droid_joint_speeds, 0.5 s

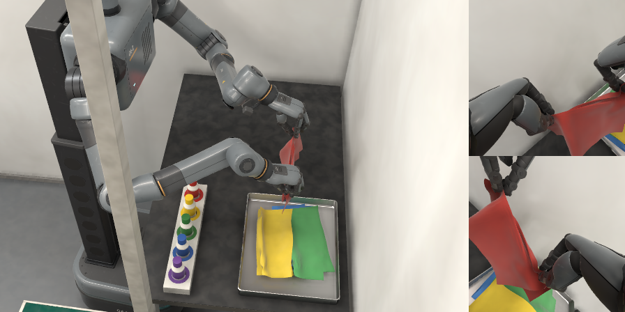R joints 13 32 -27 108 17 -54 23, 611 -161 199, 23 7 -97, 93 29 24, 0, tips 17 33 123, 24 48 124, 6 47 123, -14 43 56. L joints 34 24 -52 107 -5 -81 64, 593 4 272, 27 -1 -96, -96 1 -27, 0, tips 16 -35 122, 24 -49 124, 6 -51 121, -14 -43 56. Torso joints 794. Base. Camera 650 -1233 1492, -13 66 -74, 98 22 2

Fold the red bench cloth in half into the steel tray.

[0.04, -0.07, -0.07, 0.01, -0.08, -0.12, 0.07, 1.00, 0.000, 0.000, 0.000, 0.000, 0.000, 0.000, 0.000, 0.000, 0.000, 0.000, 0.000, 0.000, -0.04, 0.06, 0.08, 0.15, 0.08, -0.10, -0.07, 1.00, 0.000, 0.000, 0.000, 0.000, 0.000, 0.000, 0.000, 0.000, 0.000, 0.000, 0.000, 0.000, 0.000, 0.000, 0.000, 0.000]
